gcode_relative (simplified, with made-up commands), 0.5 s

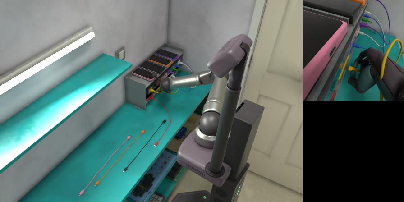R 604 -347 860, 45 2 -89, 5 -100 0, 1, tips 18 36 106, 18 59 108, 6 45 62, -10 43 55, -22 42 51. Base. Camera -342 1022 2165, 46 -61 -64, -79 -61 1

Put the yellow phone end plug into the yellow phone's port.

G91 G1 X6.8 Y1.6 Z0.1 A0.0 B0.0 C-0.7 S0.0
M100 (index) 0.0 -1.4 -0.7
